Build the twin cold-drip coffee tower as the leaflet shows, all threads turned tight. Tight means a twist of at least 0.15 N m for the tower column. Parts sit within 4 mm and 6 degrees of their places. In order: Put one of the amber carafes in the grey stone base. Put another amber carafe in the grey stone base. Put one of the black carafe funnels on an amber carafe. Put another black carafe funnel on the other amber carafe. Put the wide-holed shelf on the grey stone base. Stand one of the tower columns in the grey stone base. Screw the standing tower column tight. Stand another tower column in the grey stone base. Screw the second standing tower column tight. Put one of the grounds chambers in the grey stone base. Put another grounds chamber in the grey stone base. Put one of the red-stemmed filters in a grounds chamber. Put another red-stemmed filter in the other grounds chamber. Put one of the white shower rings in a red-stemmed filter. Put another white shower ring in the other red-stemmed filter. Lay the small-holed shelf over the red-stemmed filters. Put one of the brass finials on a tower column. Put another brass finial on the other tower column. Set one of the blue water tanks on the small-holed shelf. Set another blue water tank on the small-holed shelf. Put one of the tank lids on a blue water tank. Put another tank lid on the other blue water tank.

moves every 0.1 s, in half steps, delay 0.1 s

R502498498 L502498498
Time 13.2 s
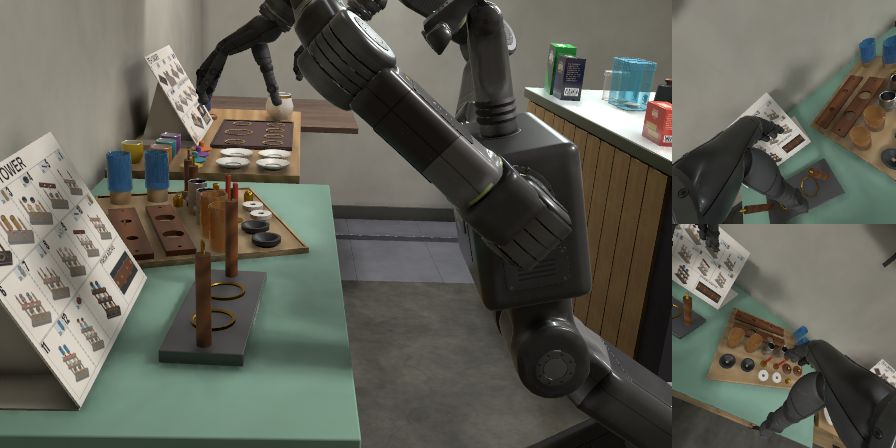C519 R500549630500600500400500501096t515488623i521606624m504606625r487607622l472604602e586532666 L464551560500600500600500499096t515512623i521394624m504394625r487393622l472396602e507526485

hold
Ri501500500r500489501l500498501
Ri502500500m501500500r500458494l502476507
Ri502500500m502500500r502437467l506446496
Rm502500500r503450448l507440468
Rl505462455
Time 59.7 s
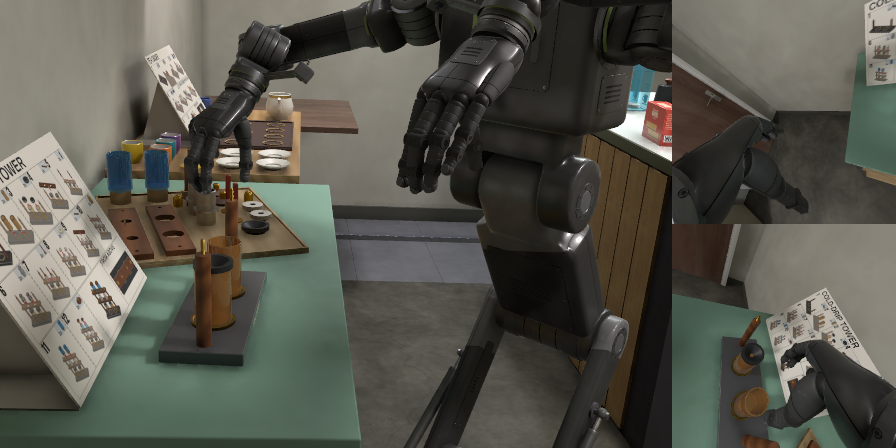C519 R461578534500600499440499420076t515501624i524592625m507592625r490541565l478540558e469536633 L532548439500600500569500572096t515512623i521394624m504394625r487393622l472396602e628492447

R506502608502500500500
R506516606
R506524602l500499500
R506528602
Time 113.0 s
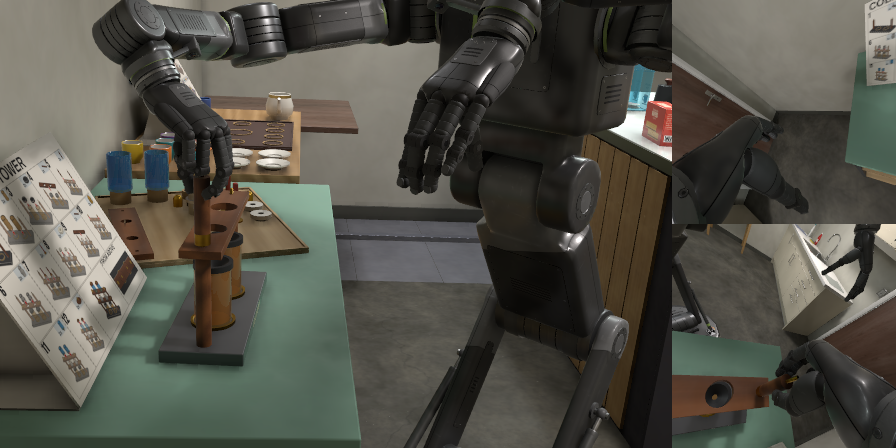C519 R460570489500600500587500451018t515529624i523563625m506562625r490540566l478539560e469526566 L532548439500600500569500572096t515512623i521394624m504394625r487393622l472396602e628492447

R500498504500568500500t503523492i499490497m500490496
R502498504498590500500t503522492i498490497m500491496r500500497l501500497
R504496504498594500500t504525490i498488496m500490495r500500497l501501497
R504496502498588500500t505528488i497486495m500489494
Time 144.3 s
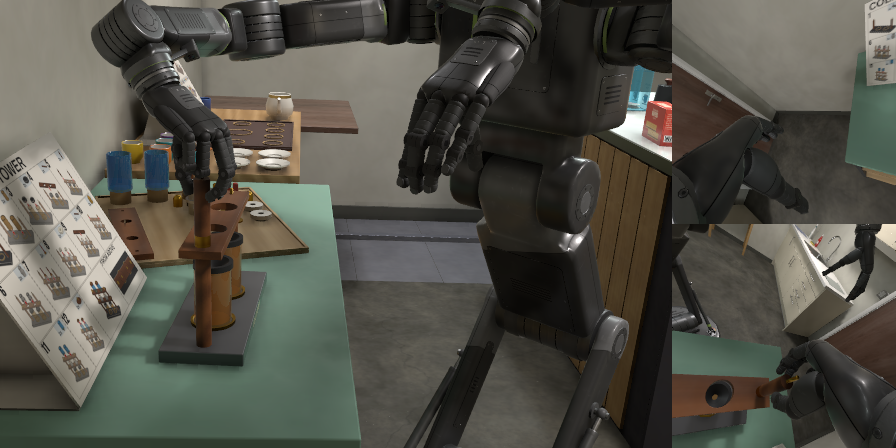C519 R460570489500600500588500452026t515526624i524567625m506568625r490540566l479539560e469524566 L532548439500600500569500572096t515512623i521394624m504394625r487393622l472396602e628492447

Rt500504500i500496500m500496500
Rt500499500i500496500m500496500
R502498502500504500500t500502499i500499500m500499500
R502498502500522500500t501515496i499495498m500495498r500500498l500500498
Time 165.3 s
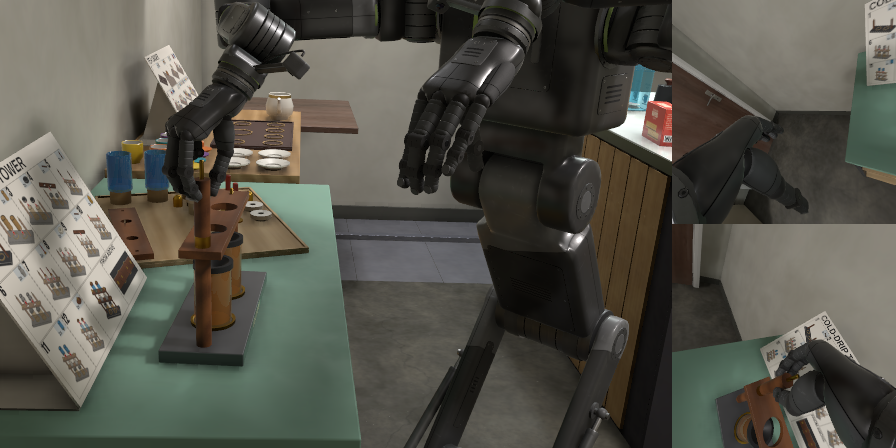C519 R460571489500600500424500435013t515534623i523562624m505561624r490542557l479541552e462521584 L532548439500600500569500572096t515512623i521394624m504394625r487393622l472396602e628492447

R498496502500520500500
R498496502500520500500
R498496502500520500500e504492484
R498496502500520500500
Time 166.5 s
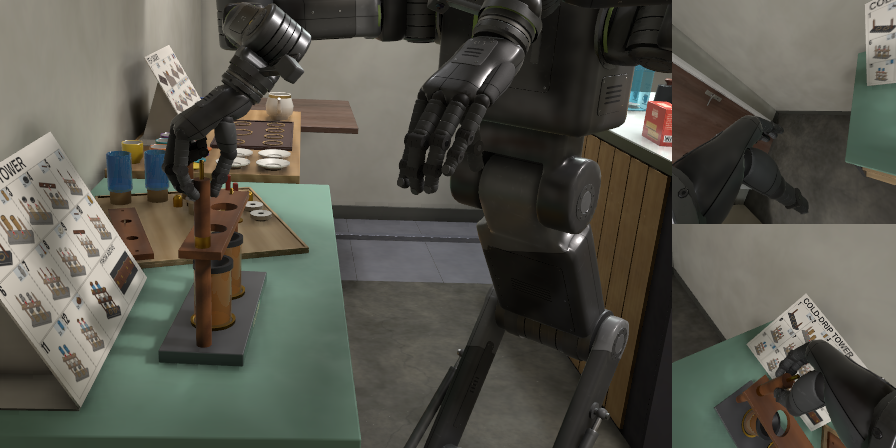C519 R460571489500600500409500459013t514534623i524561624m506562624r490543556l478542551e464521577 L532548439500600500569500572096t515512623i521394624m504394625r487393622l472396602e628492447

R498496504500514500500
R498496504500514500500
R498496504500516500500
R498496504500516500500
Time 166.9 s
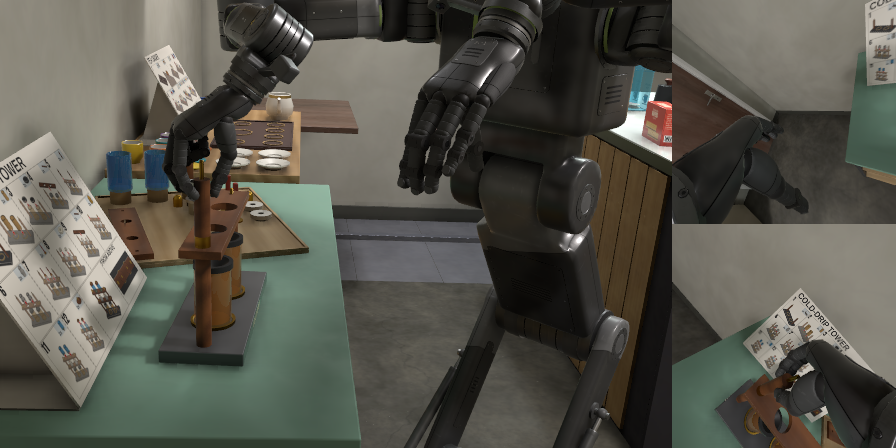C519 R460571489500600500405500468013t513534623i524561624m506562624r490543556l478542551e465521575 L532548439500600500569500573096t515512623i521394624m504394625r487393622l472396602e628492447

R498496504500516500500
R498496506500514500500
R498496506500508500500t508534483i497484494m499483491
R498496506500504500500
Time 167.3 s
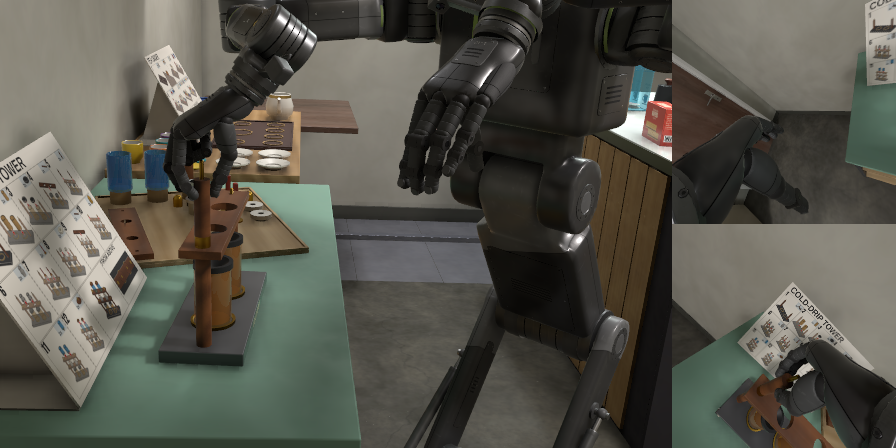C519 R460571489500600500403500477013t512534623i524561624m507562624r490543556l478542551e466521572 L532548439500600500569500572096t515512623i521394624m504394625r487393622l472396602e628492447

hold
hold
R498496506500508500500t509534484m498482491
R498496506500512500500
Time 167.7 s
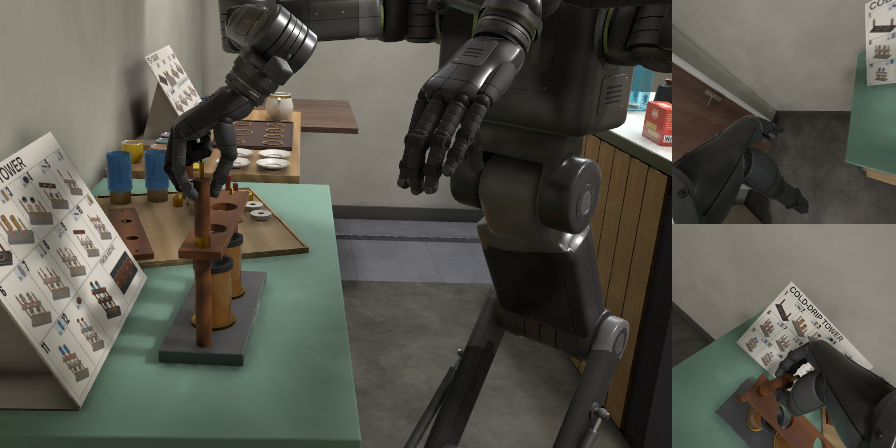C519 R460571489500600500402500479013t513534623i524561624m507562624r490543556l478542551e466521572 L532548439500600500569500572096t515512623i521394624m504394625r487393622l472396602e628492447

R498496506500514500500
R498496506500516500500
R498496504500516500500
R498496506500516500500
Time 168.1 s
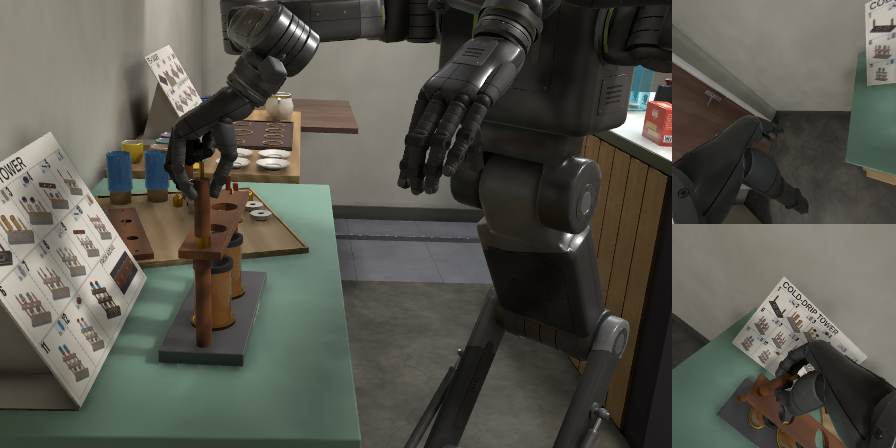C519 R460571489500600500401500489012t513534623i524561625m505561624r490543556l478542551e467522570 L532548439500600500569500573096t515512623i521394624m504394625r487393622l472396602e628492447

R498496506500516500500
R498496506500514500500
R498496506500510500500t510534483
hold
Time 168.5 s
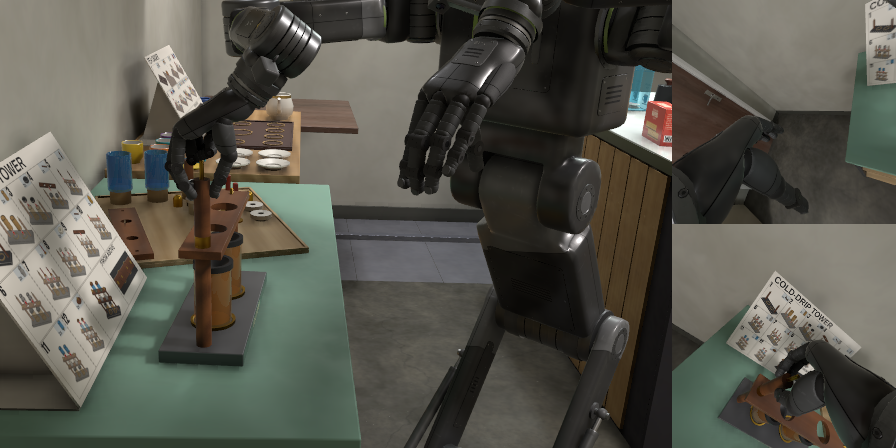C519 R460571489500600500400500498012t512534623i524561625m505561624r490543556l478542551e468522568 L532548439500600500569500573096t515512623i521394624m504394625r487393622l472396602e628492447

hold
R498496506500508500500
R498496506500514500500e506492486
R498496506500516500500
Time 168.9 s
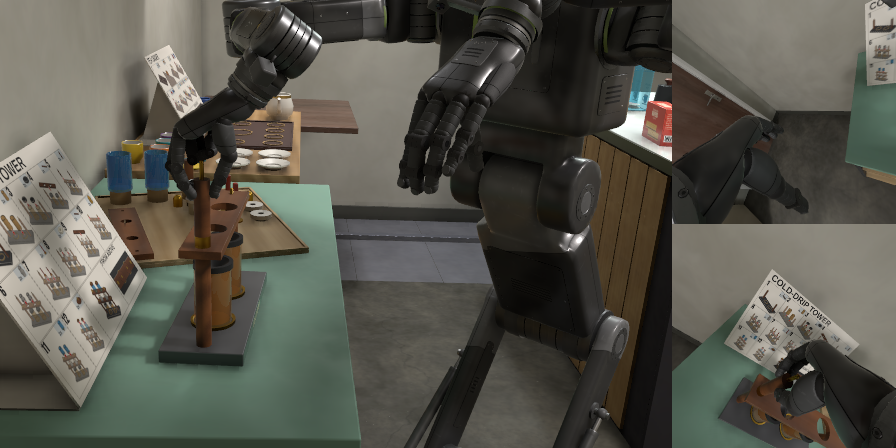C519 R460571489500600500400500502012t513534623i524561625m505561624r490543556l478542551e469522567 L532548439500600500569500572096t515512623i521394624m504394625r487393622l472396602e628492447

R498496506500516500500
R498496506500516498500
R498496506502516498500
R500496506502514500500
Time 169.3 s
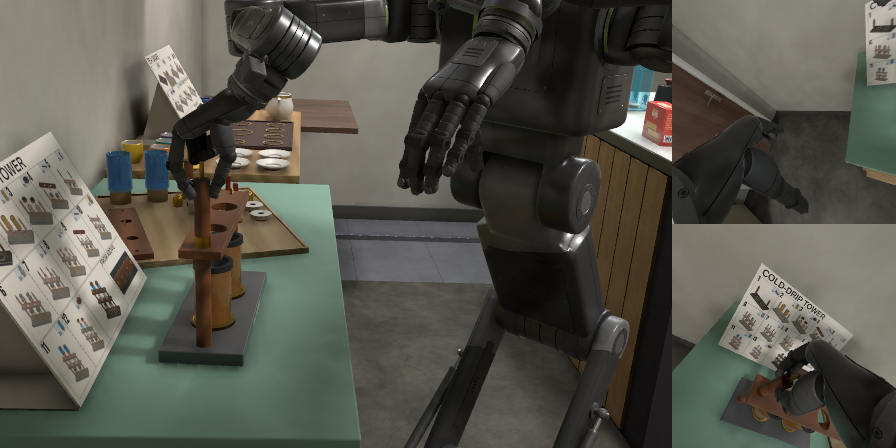C519 R460571489500600500401500512012t512534623i524561625m505561624r490543556l478542551e470522564 L532548439500600500569500572096t515512623i521394624m504394625r487393622l472396602e628492447

R500496506500514500500t512534483i497483493
R500496506500510500500
hold
hold
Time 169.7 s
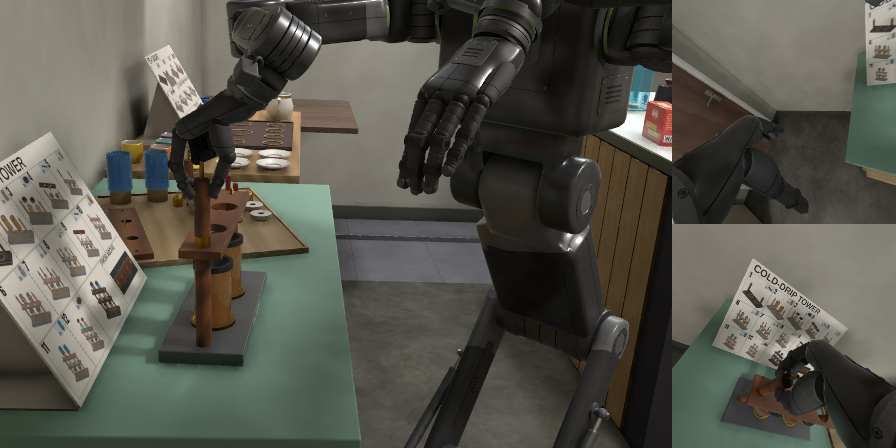C519 R460571489500600500402500520012t512534623i524561625m505561624r490543556l478542551e471522562 L532548439500600500569500572096t515512623i521394624m504394625r487393622l472396602e628492447

R498496506500500500500t510526489i497487495m500488494
R498496504500494500500t503509497i499495498m500496498
R498496504500480500500t500499500i500501500m500501500
R498496504500462500500t500499500i500501500m500502500
R500496504500444498500t500499500i500502500m500503500
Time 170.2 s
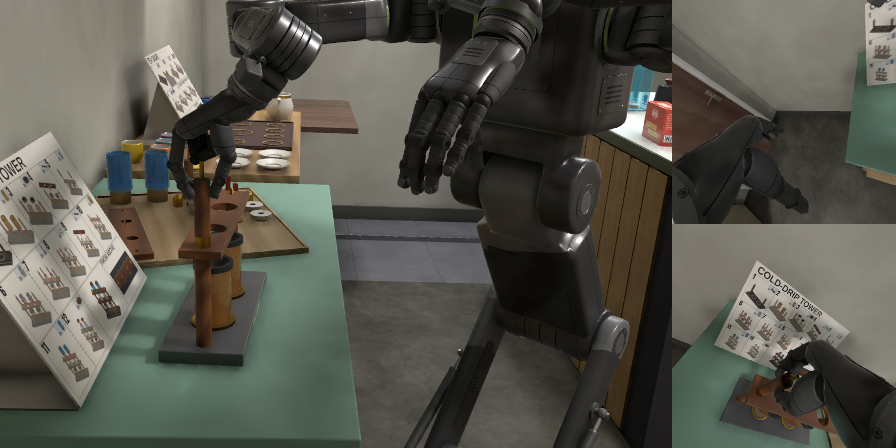C519 R460570489500600500401500513014t512532624i524562625m505561624r490543556l478542551e470522564 L532548439500600500569500572096t515512623i521394624m504394625r487393622l472396602e628492447

R500498502500430498500t500499499i500502500m500503500e473494561
R500498502500424500500t500495500i500505500m500505501r500499501l500499501
R500500504498422500500t501495500m501503501r500500503l501498503
R502500502498424498500t502496501i499502501m501502501r500499504l501498505e481496562
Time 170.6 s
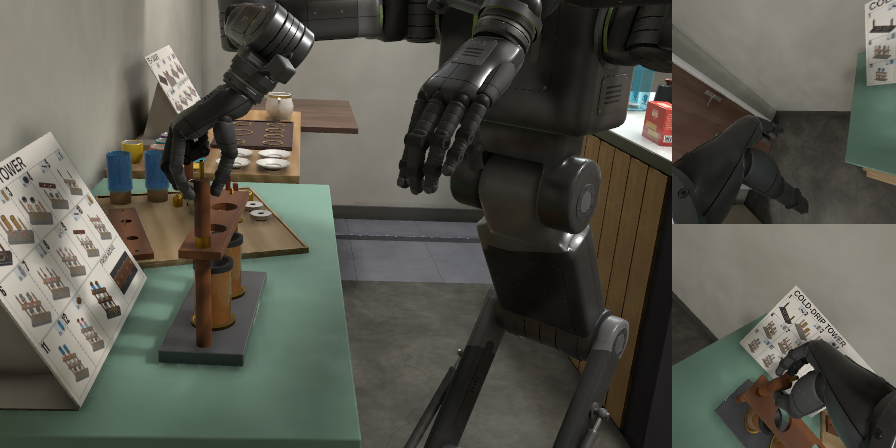C519 R460570489499600501406500465021t513529623i524565625m505565624r490543556l478541551e465521575 L532548439500600500569500572096t515512623i521394624m504394625r487393622l472396602e628492447

R502498502500428498500t502499501l500499503
R502496502498456500500m501501500r500497504l500500502
R502498502498484500500r500498504l500500502
hold
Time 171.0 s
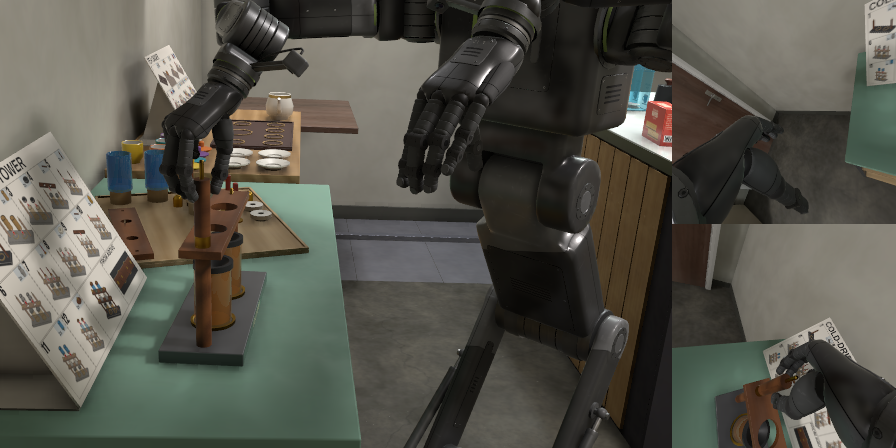C519 R460570489500600500432500426027t514525624i523567626m506567625r490541561l478539555e462520586 L532548439500600500569500572096t515512623i521394624m504394625r487393622l472396602e628492447

Ri500501500r500500502l500500502
Rr500500502
Rl500500502
hold
R502498502l501500501
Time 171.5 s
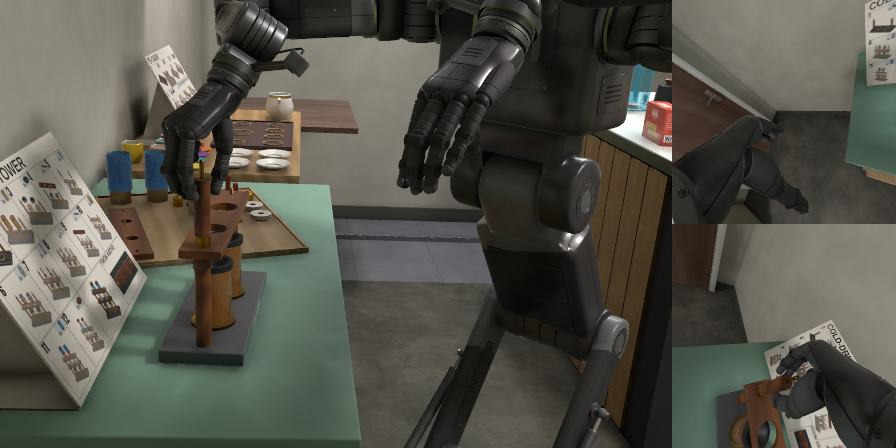C519 R460570489500600500433500425027t515526625i523568626m507568625r490540565l478539559e462520586 L532548439500600500569500572096t515512623i521394624m504394625r487393622l472396602e628492447

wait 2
Rt500506500i500494500m500495501
Rt500511500m500489501
Rt500506500i500493500m500495500
Rt500500499i500493499
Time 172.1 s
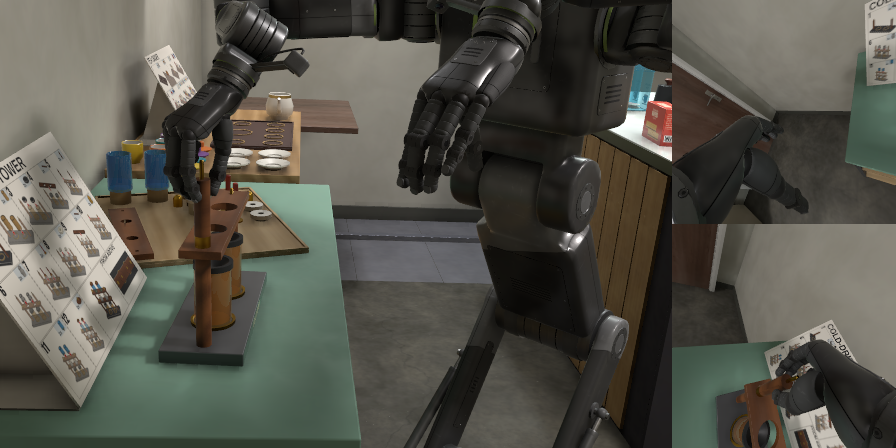C519 R460570489500600500433500425017t515531625i524563626m507562627r490540566l479539559e462520586 L532548439500600500569500572096t515512623i521394624m504394625r487393622l472396602e628492447

Rt502515495i499492498m499492496r500501499l500500499
Rt503528489i498488495m499485493r500500497l500500497
Rt503529489i498488495
Ri498488495m499486494r500500497l501500497
Rr500500497
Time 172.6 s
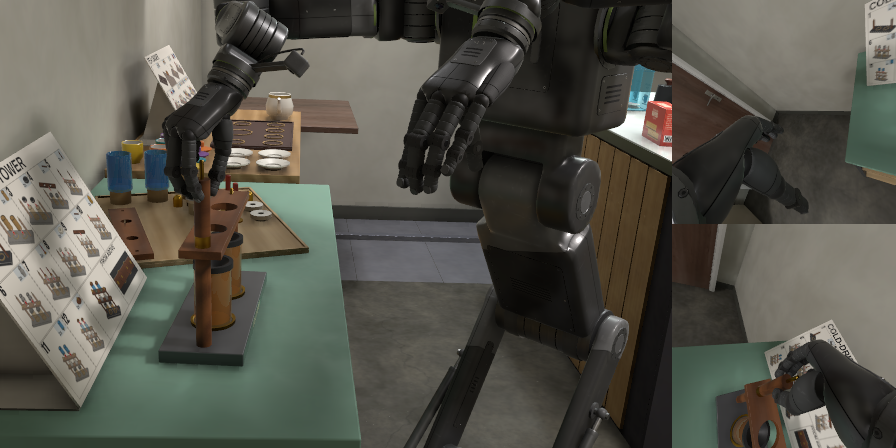C519 R460570489500600500433500425013t515532624i524560625m506561625r490540563l479539557e462520586 L532548439500600500569500572096t515512623i521394624m504394625r487393622l472396602e628492447

Rr500500497l501501498
R500498502r500500497l500500498
hold
Rr499501497l500500498
hold
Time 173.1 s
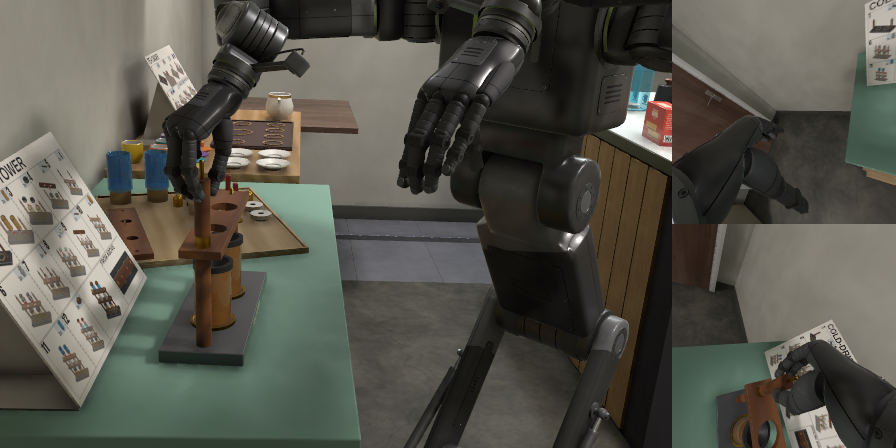C519 R460570489500600500433500425013t515533624i524560625m506561626r491540559l479540554e462520586 L532548439500600500569500572096t515512623i521394624m504394625r487393622l472396602e628492447

R500498502500504500500
R500498502500512500500r500501499l500501499
R500498502500518500500
R500498502500518500500t504530487i497487495m500485493r500502499l500501499
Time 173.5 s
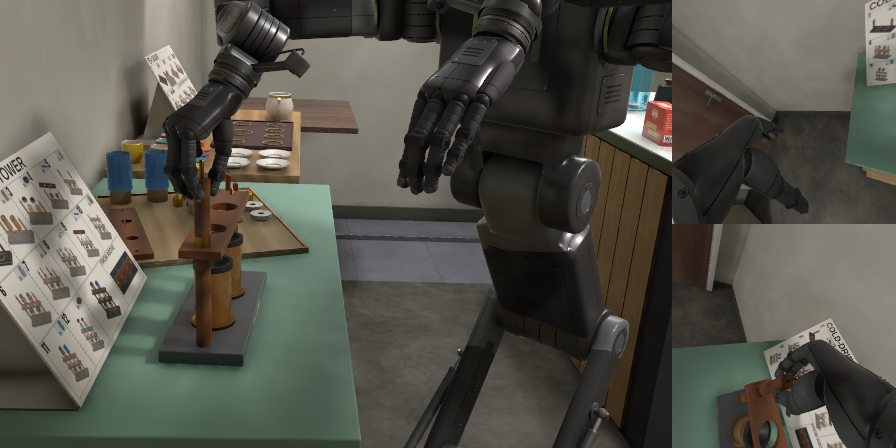C519 R460570489500600500431500428013t514533624i524560625m506561626r490541557l479540552e462521585 L532548439500600500569500573096t515512623i521394624m504394625r487393622l472396602e628492447

R500498502500518500500t506533485i497486494m500483491l500501499
R500498504500520500500t507536482i497484493m499481490
R500498504500520500500t508538481i497483493m498480490
R500498502500520500500i496484493
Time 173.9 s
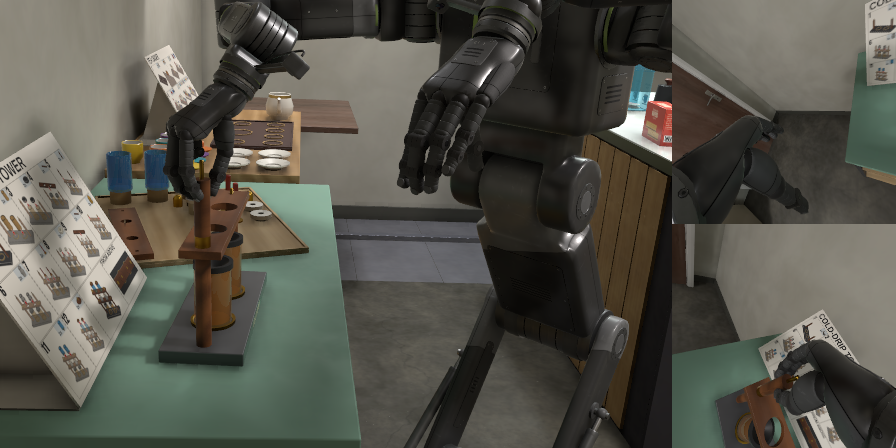C519 R460570489500600500421500438012t513533624i524559625m508562626r490542556l478542551e463521582 L532548439500600500569500573096t515512623i521394624m504394625r487393622l472396602e628492447

R500496502500518500500t509536482
R500498504500518500500t509535483i496486494
R500498504500518500500t510534485m495481491
R500498504500520500500t511533485i497487495e504492486
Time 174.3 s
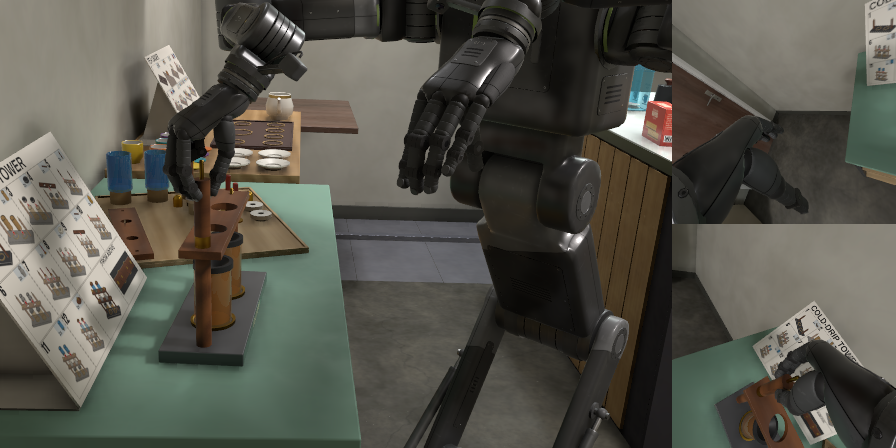C519 R460570489500600500414500450013t511533624i524559625m510562626r490542556l478542551e464521579 L532548439500600500569500572096t515512623i521394624m504394625r487393622l472396602e628492447

R500498504500516500500t512532486
Rt512531486m501484492
hold
hold
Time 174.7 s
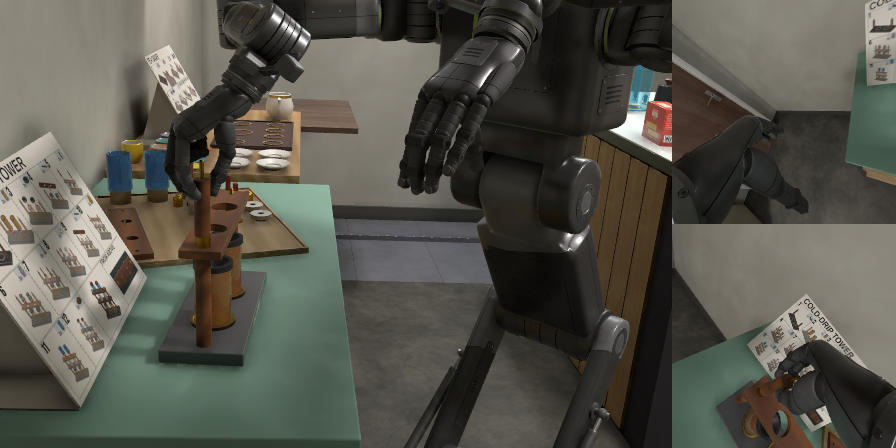C519 R460570489500600500409500459011t510534624i524559625m504560625r490542556l478542551e464520577 L532548439500600500569500572096t515512623i521394624m504394625r487393622l472396602e628492447

Rt512530487
Rm499485493
Rt512529487
R502496500
Rm500486493
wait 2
R502498498500506500500
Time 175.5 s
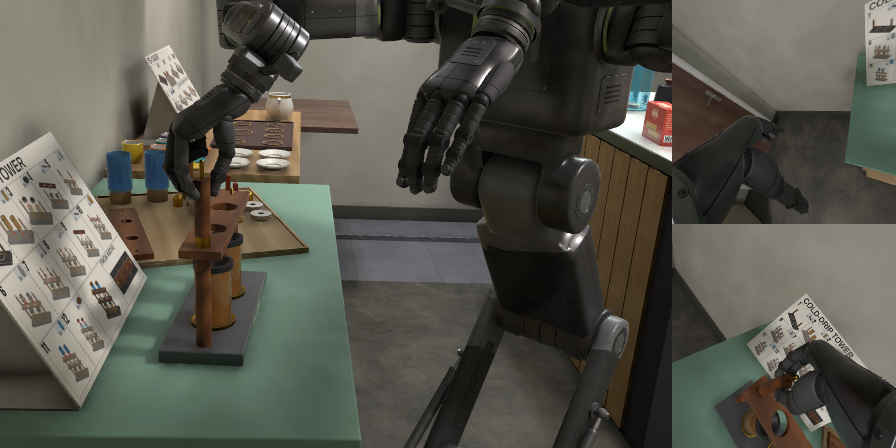C519 R460570489500600500409500458012t512533624i524560625m506560625r490542556l478542551e464520577 L532548439500600500569500572096t515512623i521394624m504394625r487393622l472396602e628492447

R502498498500512500500
R502496500500516500500t513530487
R502496500500516500500
R502498500500516500500
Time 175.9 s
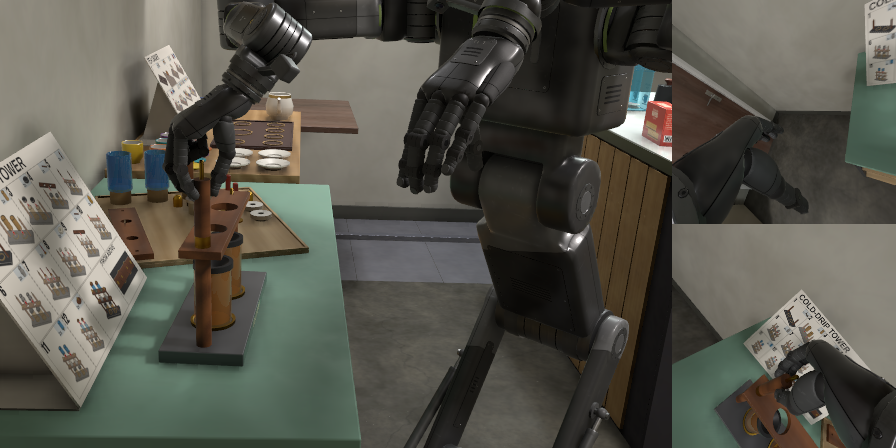C519 R460570489500600500406500466012t512533624i524560625m507561625r490542556l478542551e465520575 L532548439500600500569500572096t515512623i521394624m504394625r487393622l472396602e628492447

R502496500498514500500
R502496500500514500500t515530487m499485493
R502498500500516500500
hold
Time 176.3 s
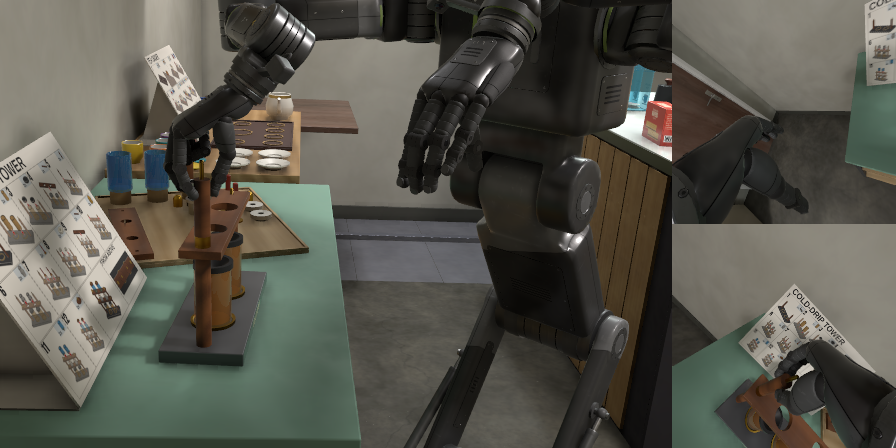C519 R460570489500600500403500475012t511533624i524560625m507561625r490542556l478542551e466521573 L532548439500600500569500572096t515512623i521394624m504394625r487393622l472396602e628492447

hold
hold
Rt516530487i497484494
R504496498500502500500
R504496498500508500500
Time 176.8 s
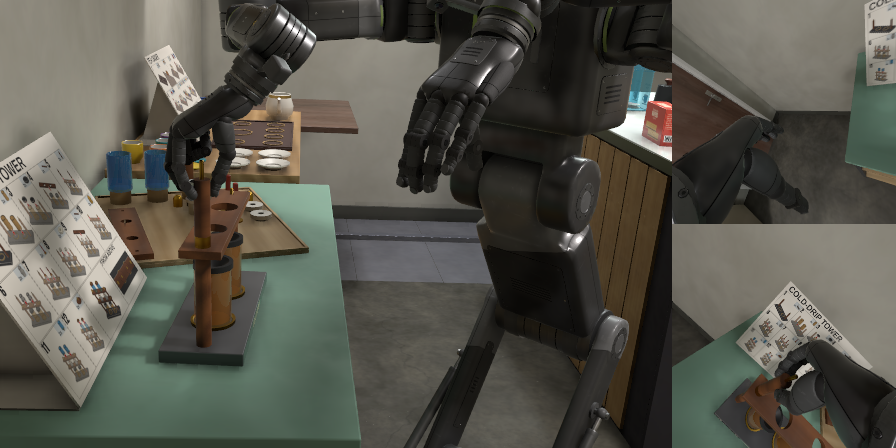C519 R460570489500600500402500478012t512533624i525561625m507560625r490542556l478542551e466521572 L532548439500600500569500572096t515512623i521394624m504394625r487393622l472396602e628492447

R504498496498512500500
R504498496498514500500t516529487m498487493
R504498496500514500500
R504498496500514500500t516528488m498488494
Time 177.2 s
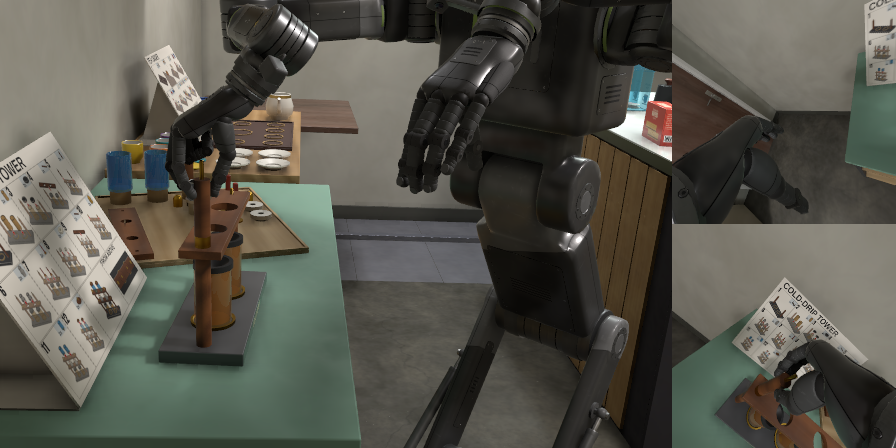C519 R460570489499600500401500486012t512533624i525561625m507559625r490542556l478542551e467521570 L532548439500600500569500572096t515512623i521394624m504394625r487393622l472396602e628492447

R502496496500516500500t516529487i495483493
R502496496498516498500t517530486
R502498498498514500500
R502498498500510500500t514533484i497482492m501488494
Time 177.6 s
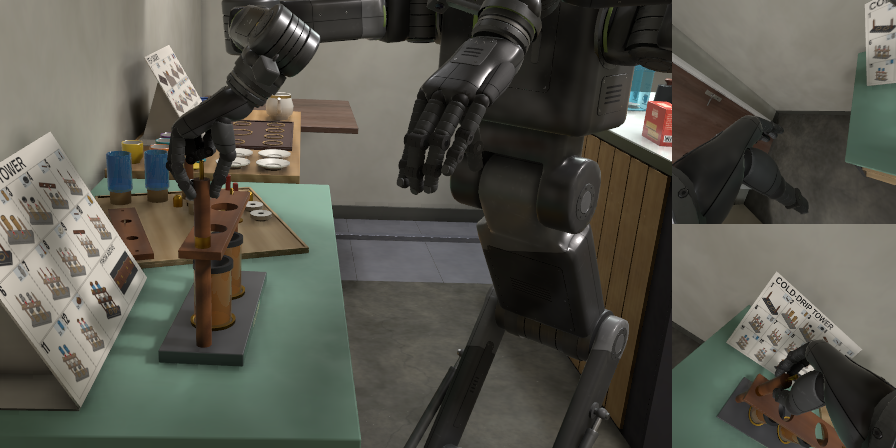C519 R460570489500600500400500496012t515533624i523561625m505559625r490542556l478542551e468522568 L532548439500600500569500573096t515512623i521394624m504394625r487393622l472396602e628492447

Rt514534483m501487494
Ri497481492
hold
Ri495480492
R502498496498506500500t513533484
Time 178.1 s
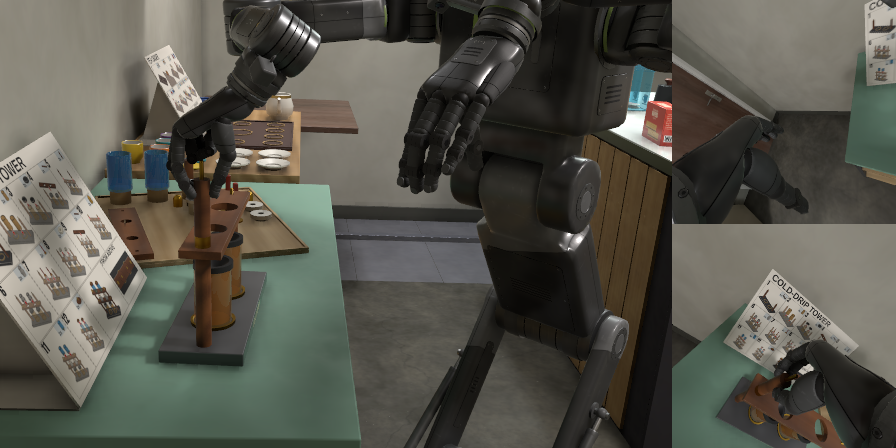C519 R460570489500600501400500499012t516533624i525561625m506559625r490542556l478542551e469522567 L532548439500600500569500573096t515512623i521394624m504394625r487393622l472396602e628492447

R502498496498512500500
R502498496498514500500i496481492
R502498498498516500500t513532485m499487494
R502498498498516500500
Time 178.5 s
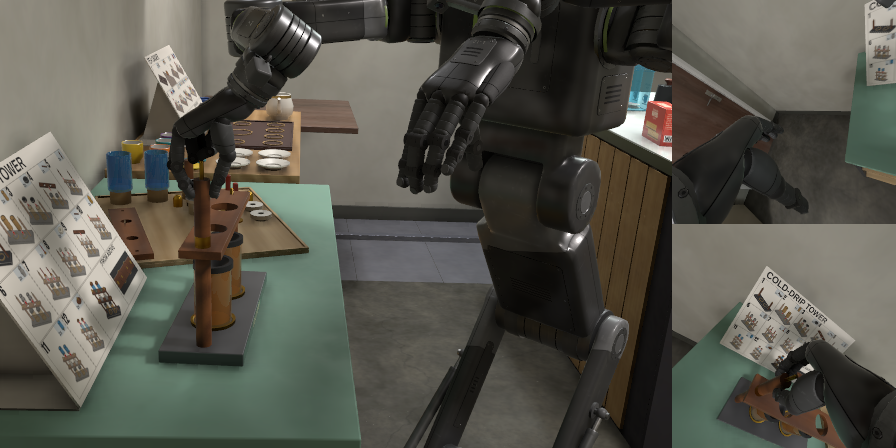C519 R460570489499600501400499507013t515533624i523561626m506559625r490542556l478542551e469522565 L532548439500600500569500572096t515512623i521394624m504394625r487393622l472396602e628492447

R502498496500516500500
R502498496500516498500t514531485i497481492m501490495e508492486
R502498498498514498500
R502498498498510500500
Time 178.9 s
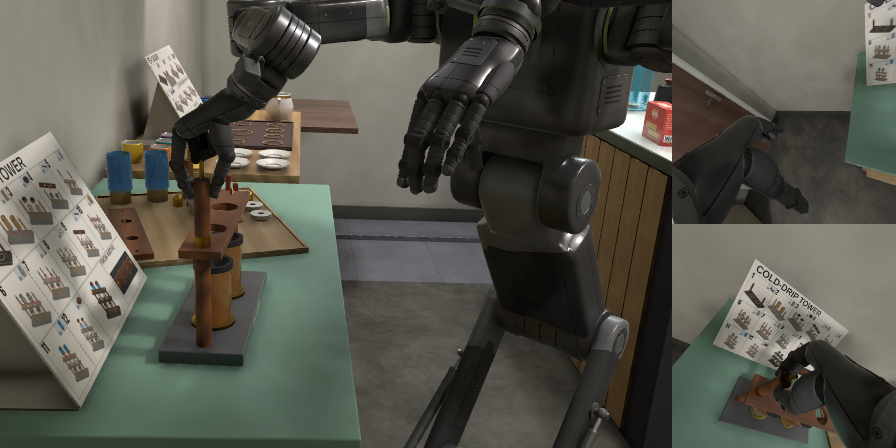C519 R460570489500600501402500518012t514533624i523562626m505558625r490542556l478542551e471522563 L532548439500600500569500572096t515512623i521394624m504394625r487393622l472396602e628492447

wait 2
Rt511524491i498486495m499492497
Rt504508498i499495499m500497499
Rt500499500i500501500m500501500
R502498496t501499500i500501500
